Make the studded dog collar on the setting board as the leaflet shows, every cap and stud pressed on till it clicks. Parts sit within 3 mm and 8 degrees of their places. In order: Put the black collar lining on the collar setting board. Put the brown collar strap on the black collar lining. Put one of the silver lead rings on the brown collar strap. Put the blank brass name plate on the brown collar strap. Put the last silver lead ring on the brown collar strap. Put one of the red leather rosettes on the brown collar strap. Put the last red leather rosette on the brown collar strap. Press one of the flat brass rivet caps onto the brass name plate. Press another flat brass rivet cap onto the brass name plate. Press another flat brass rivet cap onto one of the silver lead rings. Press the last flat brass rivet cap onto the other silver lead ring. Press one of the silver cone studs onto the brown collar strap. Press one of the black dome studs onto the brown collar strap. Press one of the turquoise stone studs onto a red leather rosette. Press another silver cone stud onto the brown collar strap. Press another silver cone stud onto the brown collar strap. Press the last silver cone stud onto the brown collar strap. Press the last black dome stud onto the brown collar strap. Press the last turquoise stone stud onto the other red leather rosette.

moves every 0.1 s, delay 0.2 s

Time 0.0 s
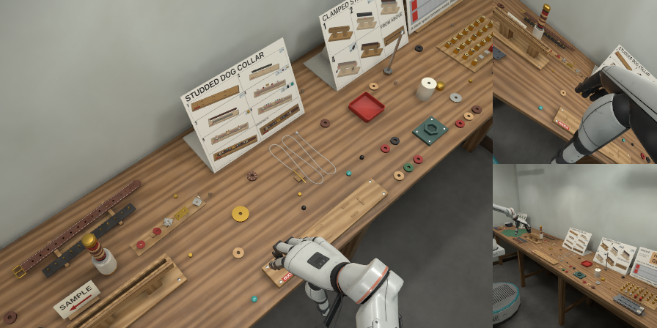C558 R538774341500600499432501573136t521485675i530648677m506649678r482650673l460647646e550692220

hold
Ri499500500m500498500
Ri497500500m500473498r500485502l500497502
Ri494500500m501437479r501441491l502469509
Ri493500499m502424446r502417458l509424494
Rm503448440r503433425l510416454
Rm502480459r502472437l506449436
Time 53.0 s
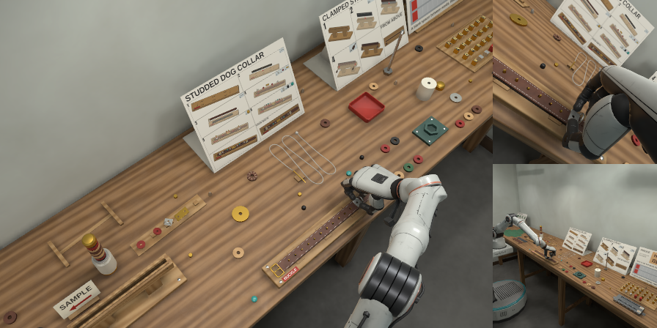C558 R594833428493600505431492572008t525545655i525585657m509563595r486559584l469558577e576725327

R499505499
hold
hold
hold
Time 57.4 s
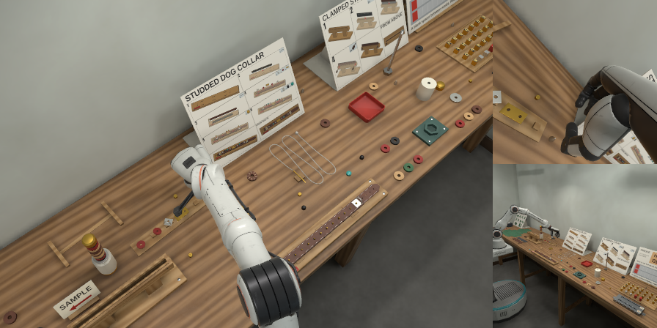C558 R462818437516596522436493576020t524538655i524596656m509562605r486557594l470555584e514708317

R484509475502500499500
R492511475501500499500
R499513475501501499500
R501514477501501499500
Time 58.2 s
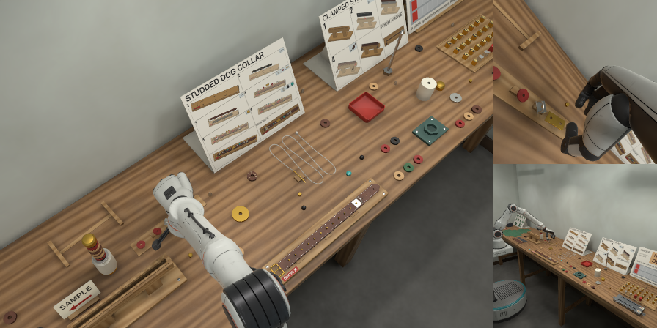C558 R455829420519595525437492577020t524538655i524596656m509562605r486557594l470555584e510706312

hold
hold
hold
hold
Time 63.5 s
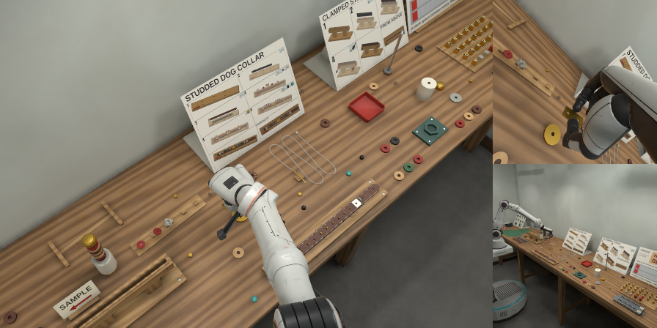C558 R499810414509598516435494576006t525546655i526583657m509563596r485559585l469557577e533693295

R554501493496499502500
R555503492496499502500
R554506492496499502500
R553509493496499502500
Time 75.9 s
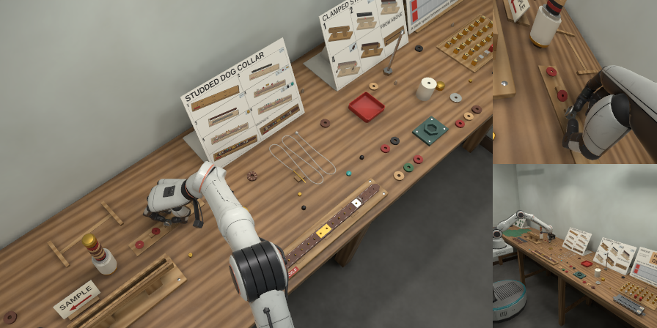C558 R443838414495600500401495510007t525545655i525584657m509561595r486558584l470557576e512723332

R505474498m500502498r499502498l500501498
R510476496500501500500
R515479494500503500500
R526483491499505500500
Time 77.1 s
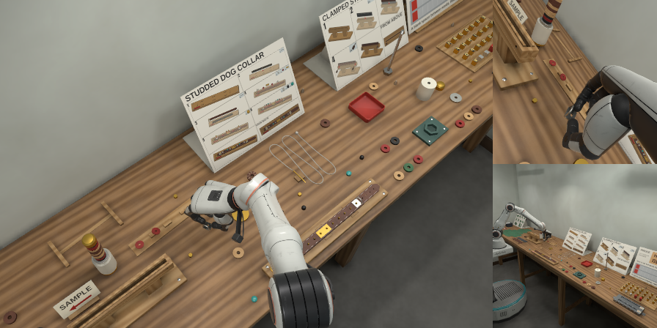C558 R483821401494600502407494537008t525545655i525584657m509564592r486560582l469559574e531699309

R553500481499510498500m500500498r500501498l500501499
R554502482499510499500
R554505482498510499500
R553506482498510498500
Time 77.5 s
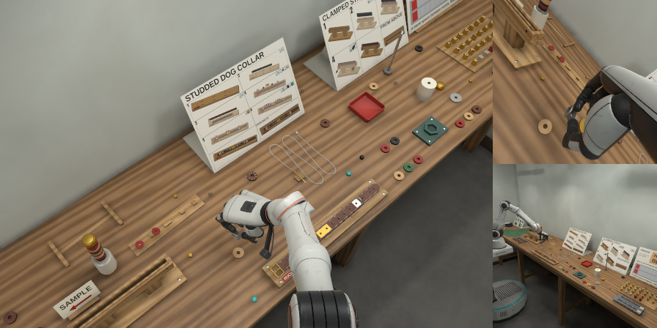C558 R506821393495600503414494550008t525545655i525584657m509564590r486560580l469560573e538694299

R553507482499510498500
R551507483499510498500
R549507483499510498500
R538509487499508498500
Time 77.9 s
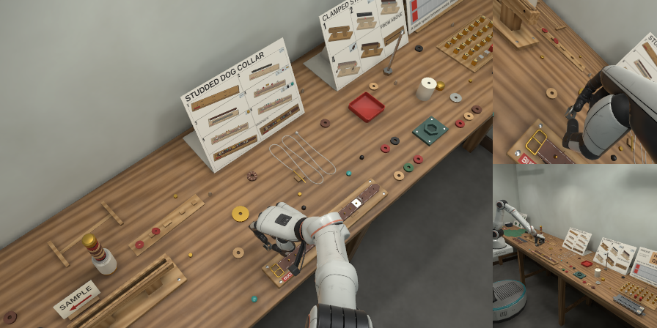C558 R528824386496600503423495563008t525545655i525584657m509564590r486561580l468560573e543692292

R523514492
R510513497
R503507499
hold
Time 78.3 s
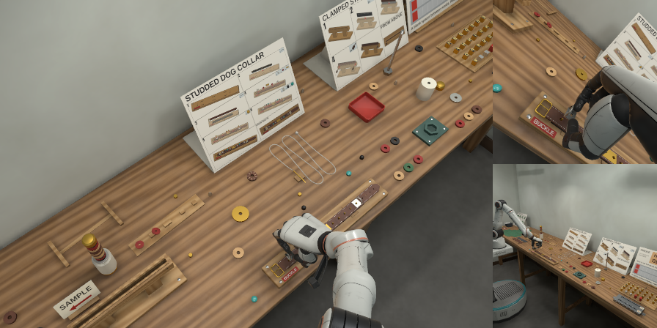C558 R540829382497600502428496569008t525545655i525584657m509564590r486561580l468560573e546693293

hold
hold
R498502497
R497505495500499500500
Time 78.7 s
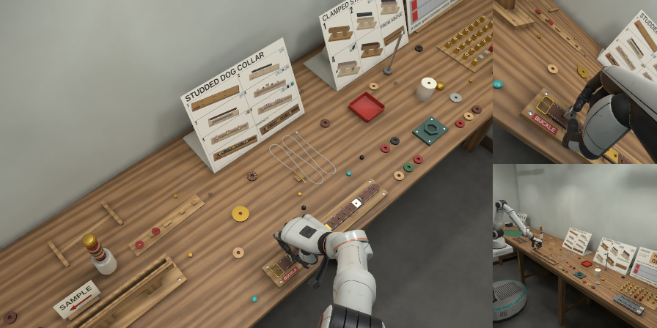C558 R540829382497600502427497569008t525545655i525584657m509564590r486561580l468560573e546693293

R496507495
R497506496
R498504498
R498503500
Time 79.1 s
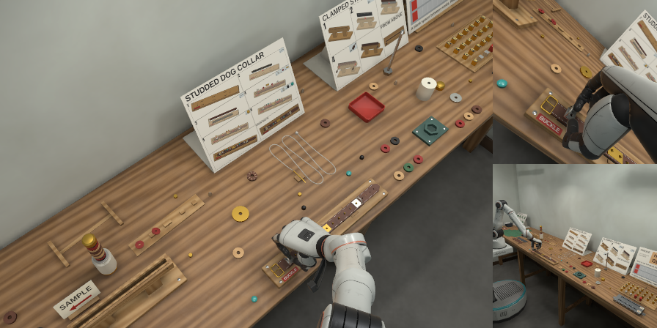C558 R539832380497600502427497568008t525545655i525584657m509564590r486561580l468560573e546693293

R499503501
R499503501
R500504500
R500505499
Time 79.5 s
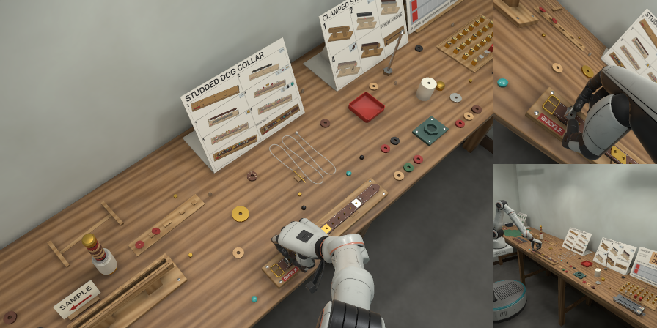C558 R538833380497600502427497568008t525545655i525584657m509564590r486561580l468560573e547693295

R500503499
hold
hold
Rt500503499i501496498
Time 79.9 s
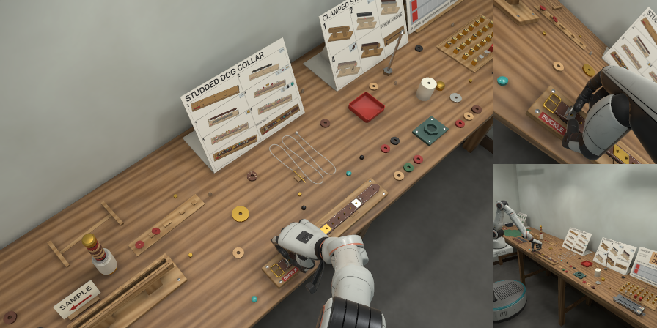C558 R538835380497600502427497568008t525545655i525584657m509564590r486561580l468560573e547694296

Rt500500499i500499500
Rt500499500i500501500
Rt500498500i500502500
Rt500497500i500503500
Rt500496500i499503500
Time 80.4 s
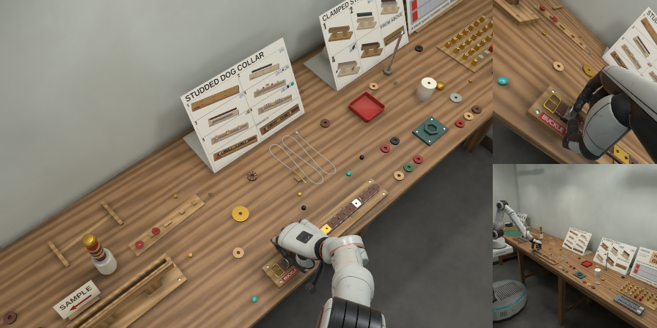C558 R538835380497600502427497568009t524544655i525585657m509564590r486561580l468560573e547694296

Rt500492500i499510499m500499506r500498505l500500503
Rt500494500m500499508l501497507
Rt499497500m500500509r500496506l501498504
Rm500500508r500499508l501498506
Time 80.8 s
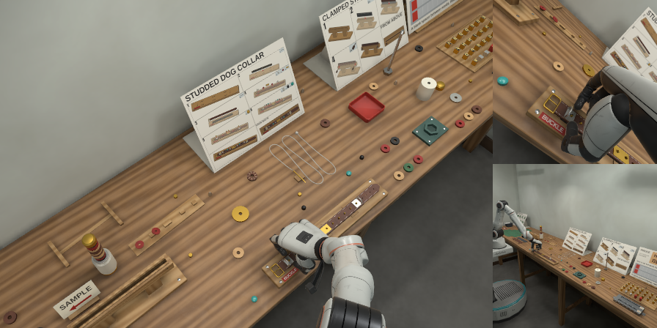C558 R538835380497600502427497568021t524536654i524594656m509562595r486559584l469558576e547694296

R500495500t500501500m499499507l501498505
R500487500r500501505
R497480500m500500502r500500503l501500502
R492478502l501500502
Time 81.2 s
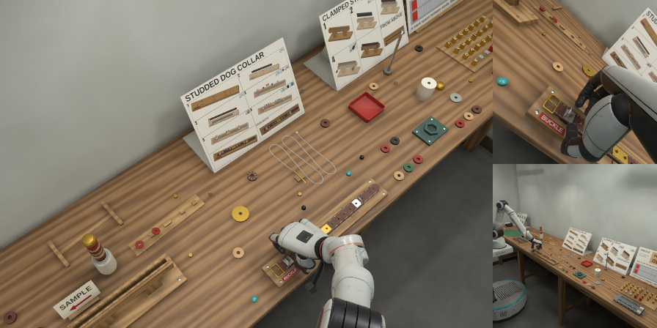C558 R538832381497600502427497568021t524537654i524596656m509562604r486557592l470555583e547693294

R484479506500501500500
R474483510500504500500l500500501
R464486514500506500500
R456487518501507500500
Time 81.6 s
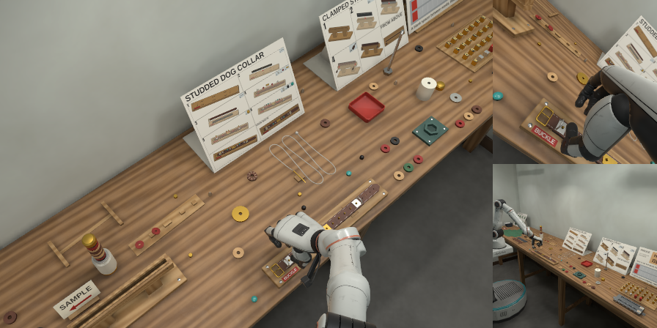C558 R532824383497600502429497570021t524537654i524596656m509562605r486557594l470555585e543691288

R452487519501507501500
R450487519501507501500
R451486519502507501500
R451486519502507501500
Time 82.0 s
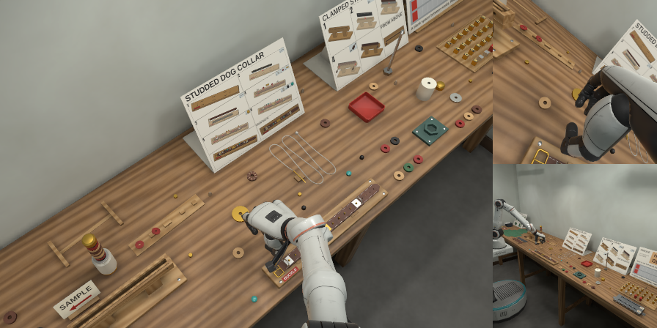C558 R512819391498600502437497577021t524537654i524596656m509562605r486557594l470556585e538691287

R453487518502507501500
R454488517502507501500
R457489515502507501500
R460491512502506501500
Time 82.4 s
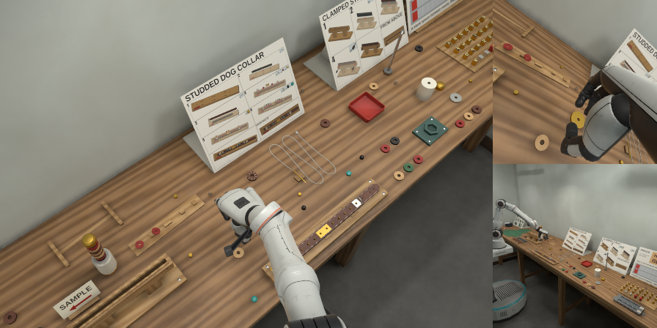C558 R491814399498600503445497584021t524537654i524596656m509562605r486557594l470556585e532691290

R463493510502505501500
R465494508502504501500
R465496506501504501500
R465497504501504501500
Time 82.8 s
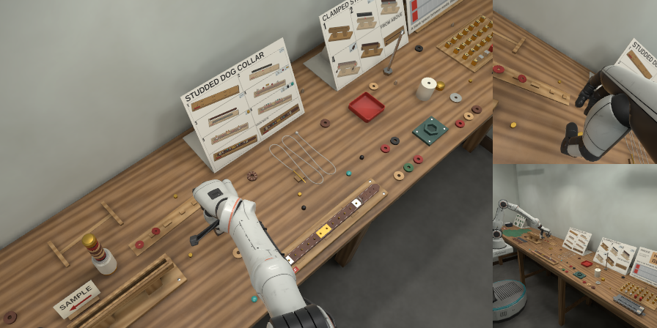C558 R475811404499600505452495588021t524537654i524596656m509562605r486557594l470556585e527693293

R464498503501505501500
R464499502501505501500
R464501501501505501500
R465503498501505501500
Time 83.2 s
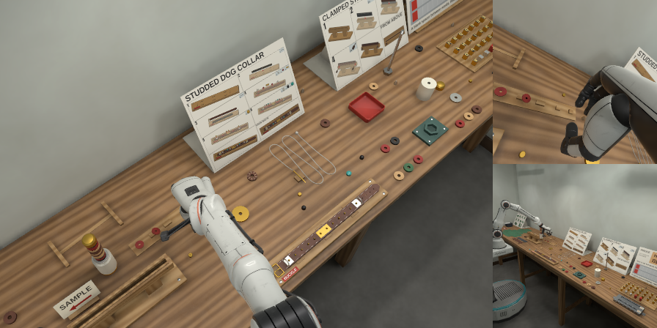C558 R458811406499600505460495591021t524537654i524596656m509562605r486557594l470556585e521695297

R464508492501506500500
R463512488501506500500
R462518481501507501500
R464523475501507501500
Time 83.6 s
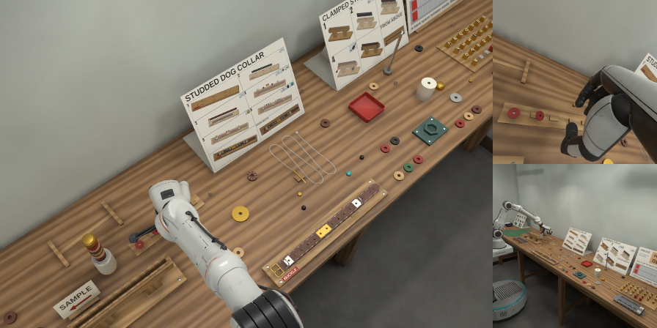C558 R444814404499600506467494594021t524537654i524596656m509562605r486557594l470556585e513698299

R469527474501506500500
R476527479501505500500
R485526486501504501500
R494522493
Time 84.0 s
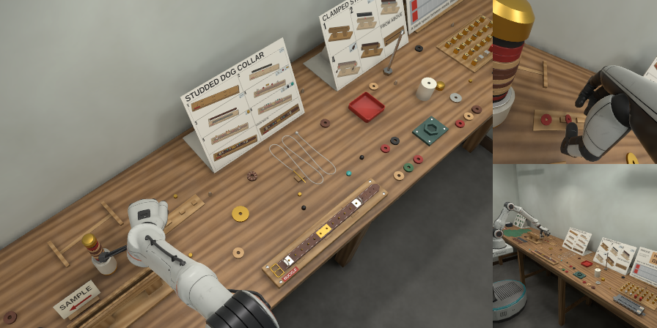C558 R430826394500600507476493597021t524537654i524596656m509562605r486557594l470556585e503703300

R499514497
hold
hold
hold
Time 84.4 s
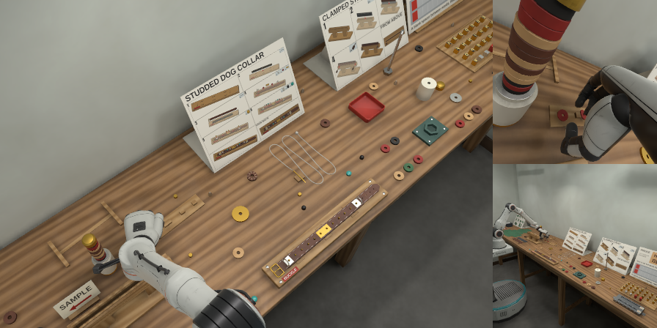C558 R428832392499600508478492597021t524537654i524596656m509562605r486557594l470556585e499705302

hold
hold
R502500500
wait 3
R495506501499500500500
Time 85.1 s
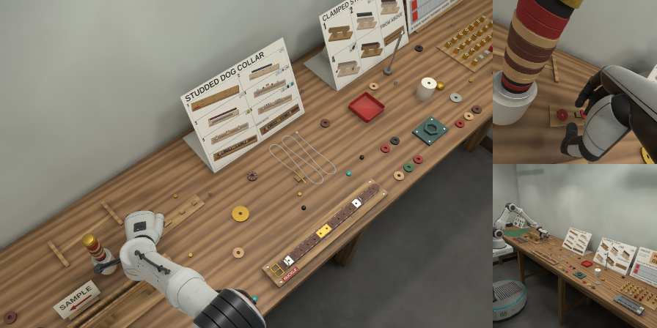C558 R428832392499600508477492597021t524537654i524596656m509562605r486557594l470556585e499705302

R490513502
R491517501499500501500
R496513501
R500507500
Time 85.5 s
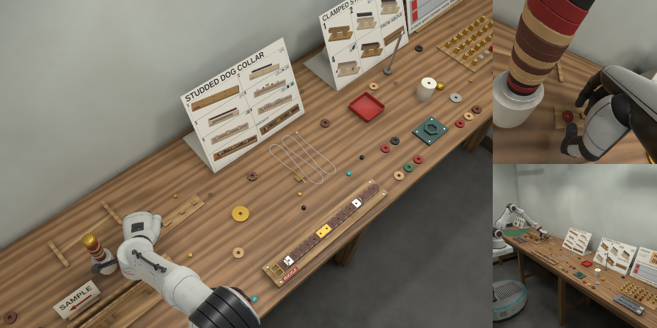C558 R425837393499600506477494597021t524537654i524596656m509562605r486557594l470556585e496708304

hold
hold
hold
R501499501t500503500i500498500
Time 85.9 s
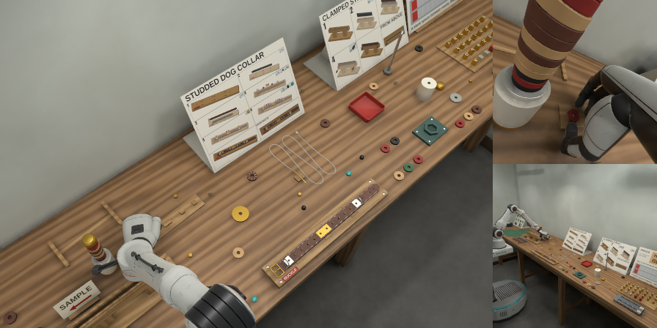C558 R425839393499600507478493597021t524537654i524596656m509562605r486557594l470556585e495709305

Rt500505500i500496500
Ri500496500
Ri500495500
Rt500502500i500495500
Ri500495500
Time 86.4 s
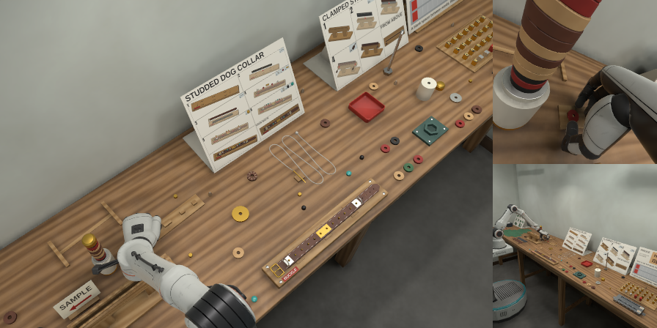C558 R425839393499600507478493597015t524541655i524593656m509562605r486557594l470556585e495709305

R500499500t500502500i500495500
Rt500503500i501495500
Rt500503500i501495500
Rt500504500i501495500
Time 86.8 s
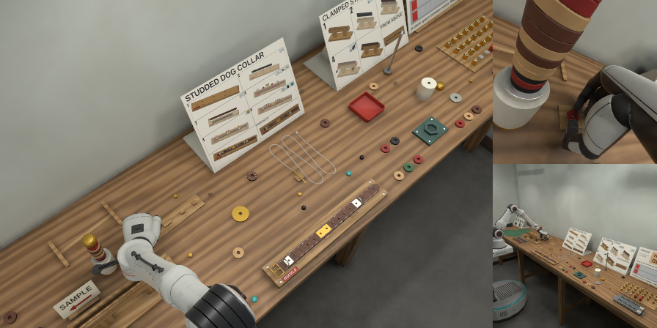C558 R424839394498600507478493597009t524544655i525587657m509562605r486557594l470556585e495709305

Rt500500499i500499499
Rt500502499i500497498m500500498r500500498l500500498
R501498499t500502498m500500495r500500496l501500496
R501490499t501504499i501496499r500500496
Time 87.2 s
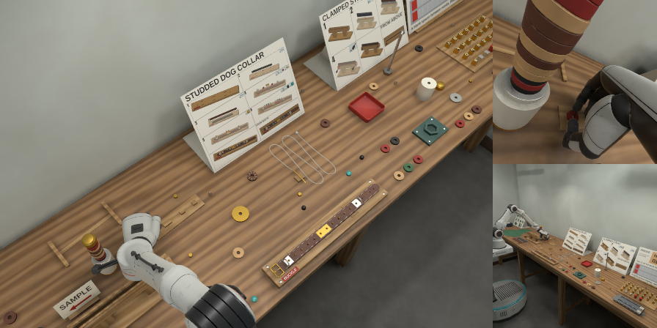C558 R424839394498600507478493597007t524545655i526584657m509562605r486557594l470556585e495709305

R501482500m500500495r500500496l501501496
R502476501m500500496r500500496l500501497
R504475503t500504499i500495498m500500496r500501496l500501497
R507474505
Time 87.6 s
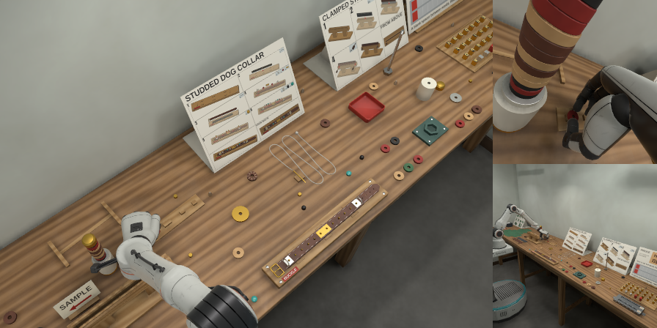C558 R424834393498600507478493597006t525545654i526584657m509562599r486557589l470556580e497707303

R511475509500499500500
R518474516500497500500r499501498l500501499
R527473523500496500500
R534474526500495500500
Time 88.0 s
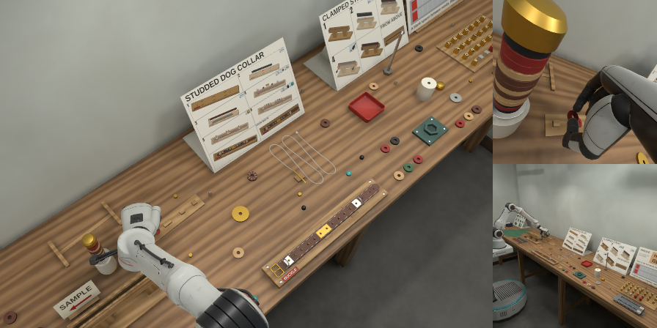C558 R428824397498600507476493597006t525545655i525584657m509562596r486558586l470557577e503703301

R539475526500495500500
R545479522500495500500
R549486516500494500500
R550492509500495500500
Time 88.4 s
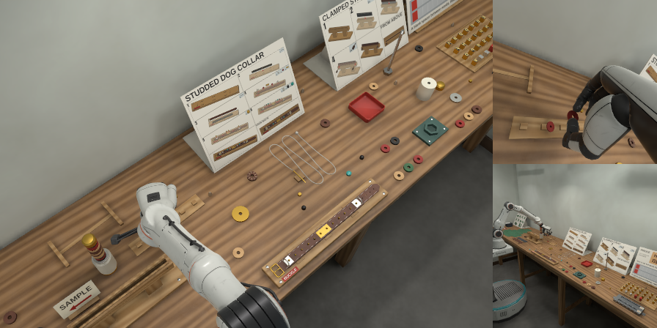C558 R443813408498600506469493595006t525545655i525584657m509562596r485558584l469558577e513699301

R548496504500496500500
R545498500500496499500
R542500499500496499500
R539501498500497500500
